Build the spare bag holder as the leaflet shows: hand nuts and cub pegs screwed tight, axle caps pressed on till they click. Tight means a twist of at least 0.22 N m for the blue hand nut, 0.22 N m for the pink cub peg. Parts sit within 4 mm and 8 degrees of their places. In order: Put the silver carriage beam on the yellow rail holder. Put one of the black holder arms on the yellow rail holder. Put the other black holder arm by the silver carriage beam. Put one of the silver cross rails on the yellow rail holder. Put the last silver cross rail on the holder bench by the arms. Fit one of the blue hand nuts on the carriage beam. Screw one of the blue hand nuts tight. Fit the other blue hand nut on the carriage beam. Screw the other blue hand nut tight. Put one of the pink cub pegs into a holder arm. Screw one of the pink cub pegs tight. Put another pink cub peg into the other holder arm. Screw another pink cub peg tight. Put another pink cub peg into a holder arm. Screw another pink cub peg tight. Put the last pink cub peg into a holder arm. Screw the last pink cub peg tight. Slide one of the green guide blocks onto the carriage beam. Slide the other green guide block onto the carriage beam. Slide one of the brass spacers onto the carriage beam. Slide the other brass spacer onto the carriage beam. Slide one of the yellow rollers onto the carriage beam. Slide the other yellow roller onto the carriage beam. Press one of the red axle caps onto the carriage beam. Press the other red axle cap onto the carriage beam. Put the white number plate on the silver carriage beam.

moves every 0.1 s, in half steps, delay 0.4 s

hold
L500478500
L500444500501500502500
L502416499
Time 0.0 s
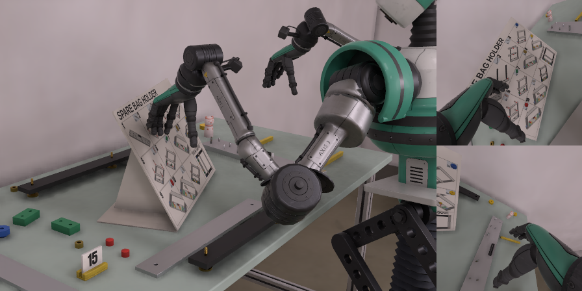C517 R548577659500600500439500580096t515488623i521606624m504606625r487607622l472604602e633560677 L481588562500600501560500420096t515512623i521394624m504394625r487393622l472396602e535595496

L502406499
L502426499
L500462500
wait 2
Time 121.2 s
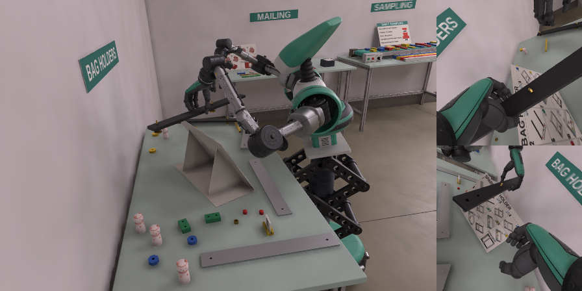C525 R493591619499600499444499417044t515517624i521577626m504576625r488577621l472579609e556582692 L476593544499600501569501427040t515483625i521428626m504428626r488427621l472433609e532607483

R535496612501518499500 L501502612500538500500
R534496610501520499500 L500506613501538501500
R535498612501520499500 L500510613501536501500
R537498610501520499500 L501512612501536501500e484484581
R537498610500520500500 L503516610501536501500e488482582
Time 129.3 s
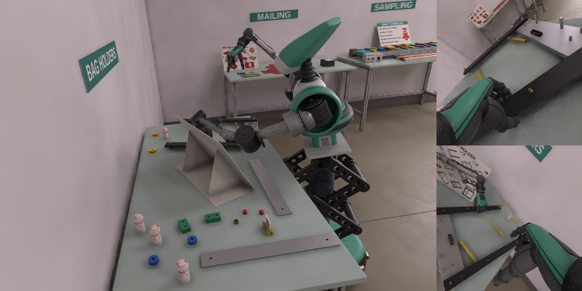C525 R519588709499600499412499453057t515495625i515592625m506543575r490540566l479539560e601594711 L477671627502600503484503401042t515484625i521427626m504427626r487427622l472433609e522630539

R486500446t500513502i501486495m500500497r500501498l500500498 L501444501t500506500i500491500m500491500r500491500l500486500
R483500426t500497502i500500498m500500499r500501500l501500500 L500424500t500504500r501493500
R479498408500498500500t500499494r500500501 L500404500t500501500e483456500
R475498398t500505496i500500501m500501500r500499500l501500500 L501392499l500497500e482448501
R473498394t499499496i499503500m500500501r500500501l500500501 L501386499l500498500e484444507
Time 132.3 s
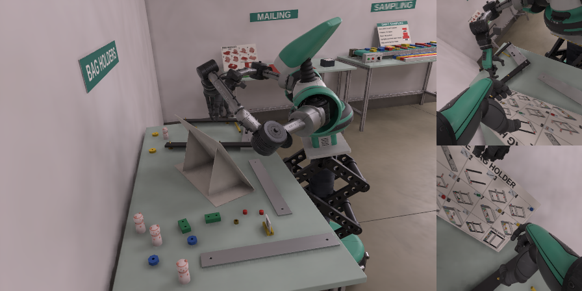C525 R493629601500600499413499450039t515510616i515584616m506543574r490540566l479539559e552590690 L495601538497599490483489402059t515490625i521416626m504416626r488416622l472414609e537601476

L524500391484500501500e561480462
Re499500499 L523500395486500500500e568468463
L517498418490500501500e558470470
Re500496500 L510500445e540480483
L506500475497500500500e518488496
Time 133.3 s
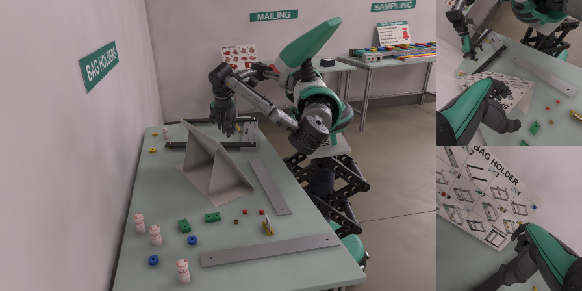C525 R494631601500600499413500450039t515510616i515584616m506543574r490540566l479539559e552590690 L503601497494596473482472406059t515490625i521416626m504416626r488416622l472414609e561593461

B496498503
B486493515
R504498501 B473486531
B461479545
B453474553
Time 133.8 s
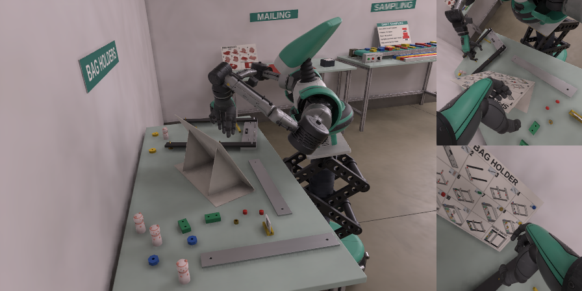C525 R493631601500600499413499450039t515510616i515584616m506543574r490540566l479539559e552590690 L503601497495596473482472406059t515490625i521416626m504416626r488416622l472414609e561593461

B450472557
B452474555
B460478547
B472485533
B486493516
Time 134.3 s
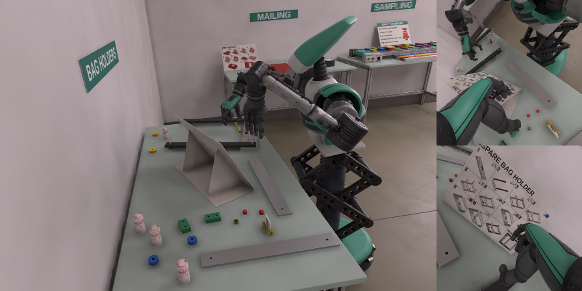C525 R513630591500600499422499437039t515510616i515584616m506543574r490540566l479539559e556590689 L539601490499596472497472404059t515490625i521416626m504416626r488416622l472414609e602593464

hold
hold
hold
hold
hold
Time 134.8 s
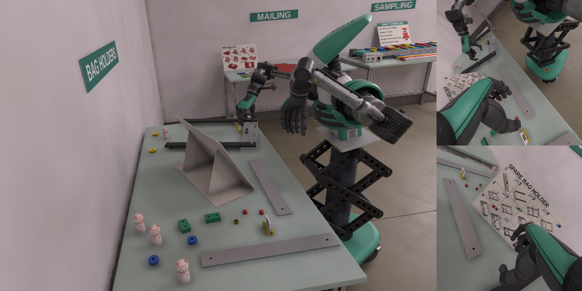C525 R526630587499600499429499430039t515510616i515584616m506543574r490540566l479539559e559590688 L562601489501596472507472404059t515490625i521416626m504416626r488416622l472414609e626593468

hold
hold
R502508480500506500500
R510516457500512500500
R519526429500520500500
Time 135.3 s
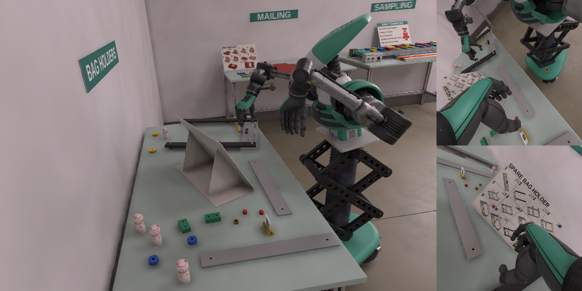C525 R526630587500600499429499430039t515510616i515584616m506543574r490540566l479539559e559590688 L561601489502596472507472404059t515490625i521416626m504416626r488416622l472414609e626593468

R524534410500526500500
R527540399500528500500e462494388
R526542397500528500500e470494381
R527540399501530502500
R527540399501530502500
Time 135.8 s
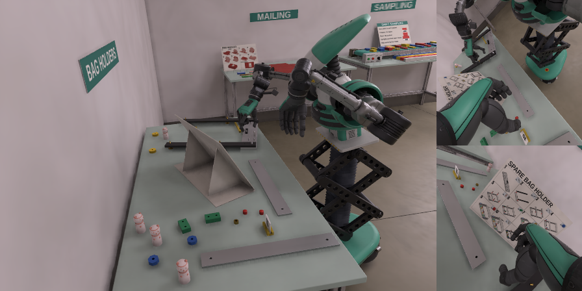C525 R528636574500600499420500440039t515510616i515584616m506543574r490540566l479539559e553590675 L561601489502596472507472404059t515490625i521416626m504416626r488416622l472414609e626593468

R527540399498530501500
R527542399498528501500
R526548402498528501500e520550375
R523550405501526502500e531572382
R519556422500522500500e535576405
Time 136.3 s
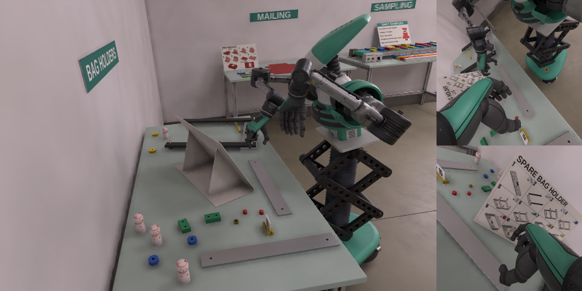C525 R535646548500600500407500462039t515510616i515584616m506543574r490540566l479539559e549592643 L560601488502596472507472404059t515490625i521416626m504416626r488416622l472414609e626593468

R515556443498518501500e535566429
R508552470e523552464
R503542489e513542486
R498528501e506532499
R501518502500500500500e504526502
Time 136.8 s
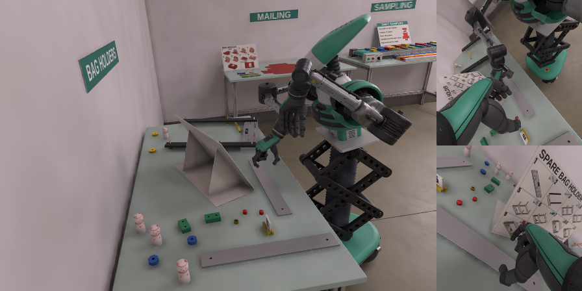C525 R540658527500600500402500481039t515510616i515584616m506543574r490540566l479539559e555604620 L560601488502596472507472404059t515490625i521416626m504416626r488416622l472414609e626593468

R499508503
R500506500
hold
hold
hold
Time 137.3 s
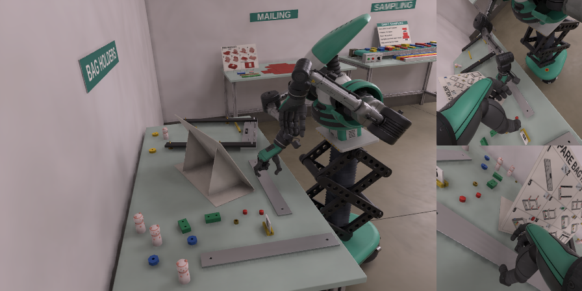C525 R541666525500600500401500484039t515510616i515584616m506543574r490540566l479539559e558615615 L560601488502596472507472404059t515490625i521416626m504416626r488416622l472414609e626593468

R499514503495500499500
R498530504489500497500
R499546505484500496500
R499546503484500496500e499542526
R499536503486502496500e502542524
R501520502489500497500e502534520
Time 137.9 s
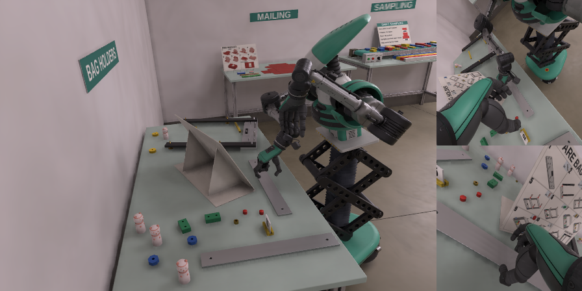C525 R541668525500600498401500484039t515510616i515584616m506543574r490540566l479539559e558615616 L561601488502596472507472404059t515490625i521416626m504416626r488416622l472414609e626593468

R499510503493500500500
R499508503
R500510500
hold
Rt499499500
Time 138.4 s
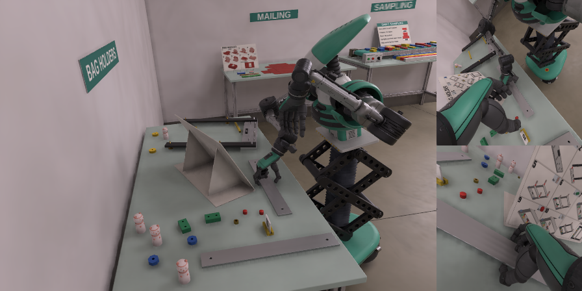C525 R541676525504599486401501484039t515510615i515584616m506543574r490540566l479539559e558624622 L561601488502596472507472404059t515490625i521416626m504416626r488416622l472414609e626593468

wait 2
R498512501t501505493i501495493
R499514503
R498514501t501505494
R500508500500500500500t499500501i500499500
Rt500508501i501490500m500500499r500500498l500500499
R501506502t501518499i503481496m500500497r500500497l500500497
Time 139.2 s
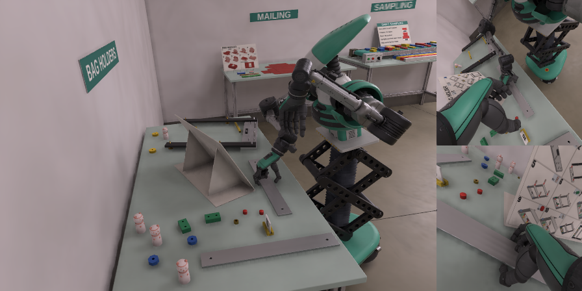C525 R541677525504599485401501484038t515510613i515583614m506543574r490540566l479539559e558625622 L561601489502596472507472404059t515490625i521416626m504416626r488416622l472414609e626593468

Rt502525495i504475492r500500497l501500497
Rm500500497r500500497
Rt502524493i504477490m500500497r500500497l501501498
Rm500500497r500500497l501501498
Rm500500497r500500497l500500498
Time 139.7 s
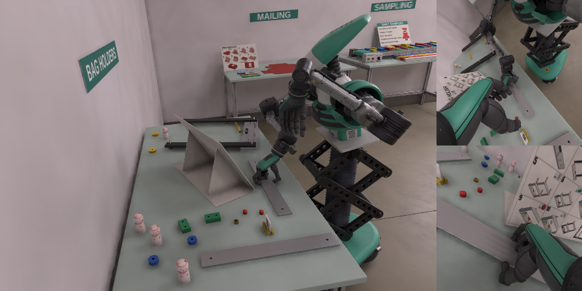C525 R541678525504599485401501484032t516515609i516579610m506544573r490540565l478539558e558626622 L561601489502596472507472404059t515490625i521416626m504416626r488416622l472414609e626593468

Ri503477491m500500497r500500497l500500498
hold
R498500501501500495500m500500497r500501497l500501498
R498496501501500490500
R498492501502500492500
R498492501m500501498r499501499l500501499
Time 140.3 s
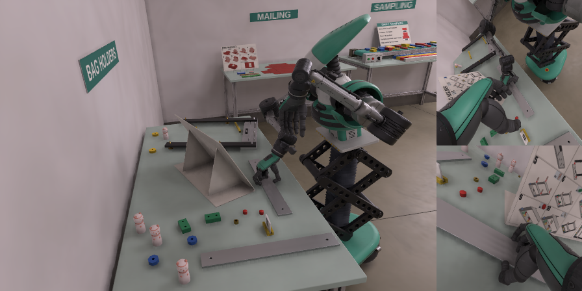C525 R541678525504599485401501484031t516515608i516579609m506544566r490540559l479540553e558626622 L561601488502596472507472404059t515490625i521416626m504416626r488416622l472414609e626593468

R500490500
R500488500
R500486500r500502499
R500484500
R501484502
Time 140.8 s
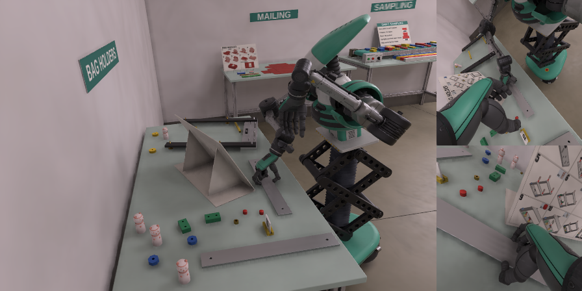C525 R541677525509599486402507484031t516515610i516578609m506545563r490542556l478542551e558626622 L560601488502596472507472404059t515490625i521416626m504416626r488416622l472414609e626593468

R502482499
R500476500
R500472500
R501476502
R501482502
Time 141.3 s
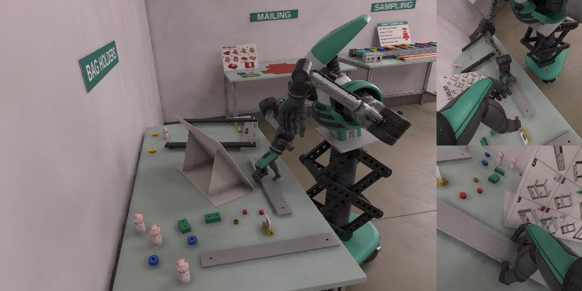C525 R541675525509599486401506484031t516515610i516577609m506545563r490543556l478542551e558625622 L560601488502596472507472404059t515490625i521416626m504416626r488416622l472414609e626593468

R501488502
R500492500
hold
hold
hold
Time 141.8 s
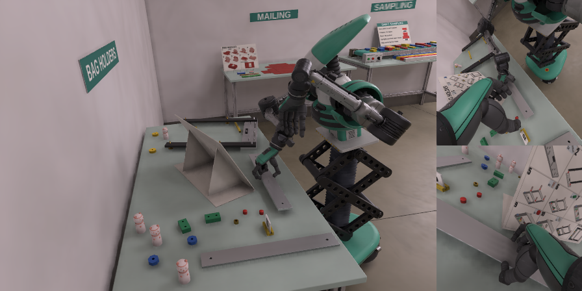C525 R541670525509599486401506484031t516515610i516577609m506545563r490543556l478542551e557623622 L560601488502596472507472404059t515490625i521416626m504416626r488416622l472414609e626593468

R501490502499502494500e497488502
R499482503496502489500e492480507
R498472504497500490500e490470506
R499464505e490472506
R499448510t501525491i504479492e488466507
R493434520500502500500e482450517
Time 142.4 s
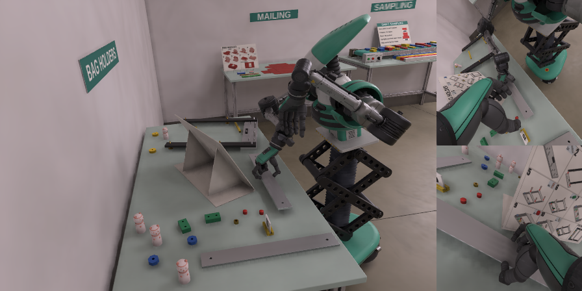C525 R541670525510598486402508484031t516515610i516577609m506545563r490543556l478542551e557623622 L560601488502596472507472404059t515490625i521416626m504416626r488416622l472414609e626593468

R486426543500504500500e478458538
R477426567500504500500
R470438587502504499500
R466452596502504499500
R465470604500506500500
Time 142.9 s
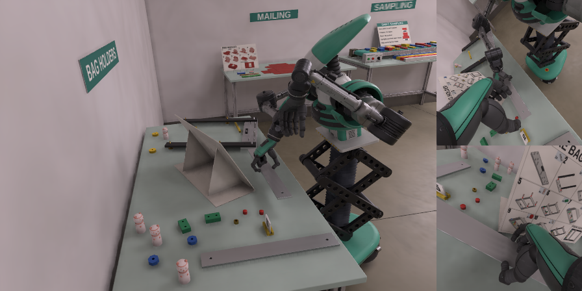C525 R540660527514598484402512485031t516515610i517578610m506545563r490543556l478542551e554614625 L560601488502596472507472404059t515490625i521416626m504416626r488416622l472414609e626593468

R465480606500506500500e495496598
R463488607502506499500e500498599
R463492607502506499500e508498597
R463498607502506499500e515504598
R463496607500506500500e521500596
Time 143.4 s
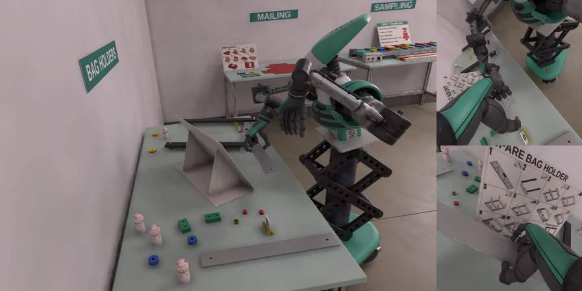C525 R532646548513598483401512489031t516515610i517578610m506545563r490543556l478542551e549610644 L560601488502596472507472404059t515490625i521416626m504416626r488416622l472414609e626593468

R465498606502506499500e527500593
R465496606502506499500e532498590
R464496605500506500500e538496584
R465498606500506500500e542498580
R464496605500506500500e545496573
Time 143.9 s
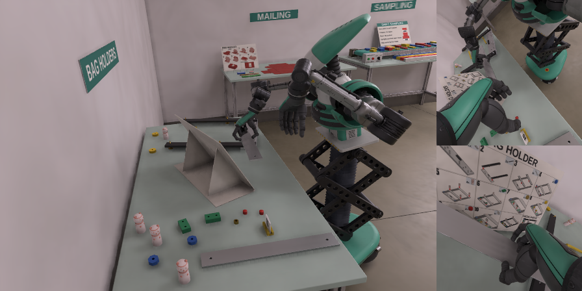C525 R522645577512598483401512495031t516515610i517578610m506545563r490543556l478542551e552610674 L560601488502596472507472404059t515490625i521416626m504416626r488416622l472414609e626593468

R465496606502506499500e547494568
R465496606502506499500e548492562
R465496606500506500500e548490558
R462496606500506500500t503524491e549490552
R462496606501506502500e547492544
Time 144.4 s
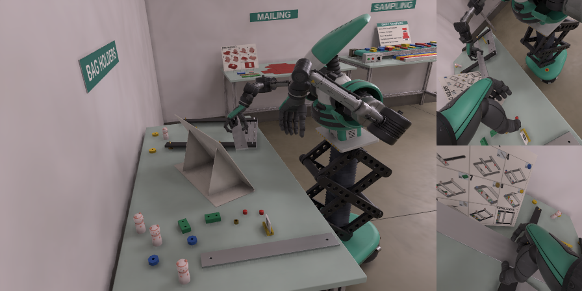C525 R513646601512598482401512499031t515515610i517578610m506545563r490543556l478542551e561610691 L560601488502596472507472404059t515490625i521416626m504416626r488416622l472414609e626593468

R465494606501506502500e547492540
R466498605500506500500e541492534
R465498606500506500500e538492529
R464500605500506500500e532492523
R465504606500508500500e526494517
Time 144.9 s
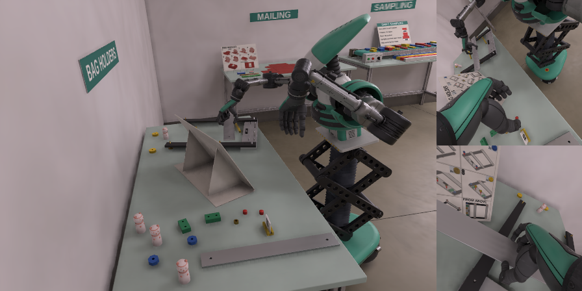C525 R503645628511598481401512504031t516516610i517578610m506545563r490543556l478542551e573608705 L560601488502596472507472404059t515490625i521416626m504416626r488416622l472414609e626593468

R466508601e525496515
R471518589501506502500
R477528571
R486534540
R495532515
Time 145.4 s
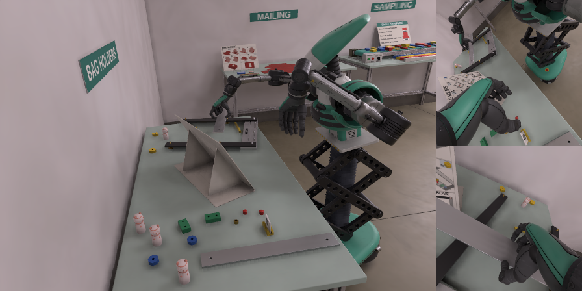C525 R493647655511598480401513510031t517516610i517578610m506545563r490543556l478542551e582606712 L560601488502596472507472404059t515490625i521416626m504416626r488416622l472414609e626593468

R502524499
R502512499i502478493
R502504499
hold
hold
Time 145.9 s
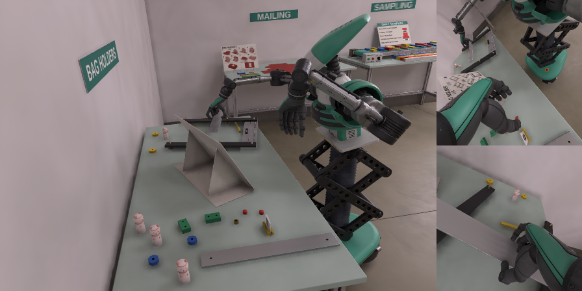C525 R488654670510598480401512512031t517516610i517578610m506545563r490543556l478542551e585607714 L560601489502596472507472404059t515490625i521416626m504416626r488416622l472414609e626593468

R502496499
hold
hold
R508496498
R517498497
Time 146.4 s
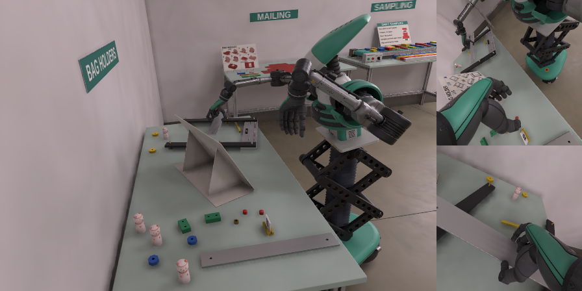C525 R488657670509598481401512512031t517516610i515578610m506545563r490543556l478542551e585608714 L560601489502596472507472404059t515490625i521416626m504416626r488416622l472414609e626593468

R529504495
R535508493
R534510491
R531508494
R521506497
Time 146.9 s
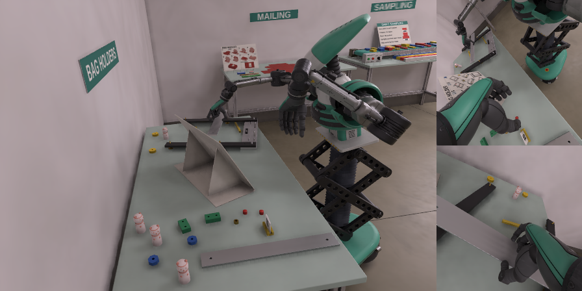C525 R489657669509598481401512512031t517516610i515578610m506545563r490543556l478542551e586608714 L560601488502596472507472404059t515490625i521416626m504416626r488416622l472414609e626593468

R512502497
R506502499
R502504499
R500506500
R500508500
